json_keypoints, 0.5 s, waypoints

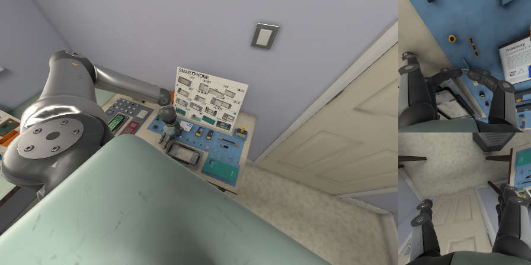R 396 -398 1214, 0 0 -100, 0 100 0, 126, tips 0 -75 145, 23 74 147, 0 74 147, -23 74 147. L 375 388 786, -1 -1 -100, 94 -33 0, 8, tips 0 14 129, 23 -93 137, 0 -12 131, -23 -92 138. Base. Head 33 58. Camera 111 38 1503, 44 29 -85, 55 -84 0
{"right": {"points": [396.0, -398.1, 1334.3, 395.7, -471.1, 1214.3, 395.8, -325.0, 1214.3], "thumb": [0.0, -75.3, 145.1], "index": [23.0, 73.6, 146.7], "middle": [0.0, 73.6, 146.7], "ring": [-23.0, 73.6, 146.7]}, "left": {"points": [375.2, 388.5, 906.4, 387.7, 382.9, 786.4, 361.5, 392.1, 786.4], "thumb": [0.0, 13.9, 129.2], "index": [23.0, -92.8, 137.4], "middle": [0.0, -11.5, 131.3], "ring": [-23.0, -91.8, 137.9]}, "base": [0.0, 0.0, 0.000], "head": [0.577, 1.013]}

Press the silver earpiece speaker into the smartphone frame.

{"right": {"points": [396.0, -397.8, 1334.4, 395.7, -470.8, 1214.4, 395.8, -324.7, 1214.5]}, "left": {"points": [350.0, 377.2, 944.1, 359.9, 374.4, 824.1, 340.3, 378.3, 824.1], "thumb": [0.0, 10.0, 127.3], "index": [23.0, -91.4, 138.1], "middle": [0.0, -5.6, 128.6], "ring": [-23.0, -85.3, 141.4]}, "base": [-0.1, 0.1, 0.000]}
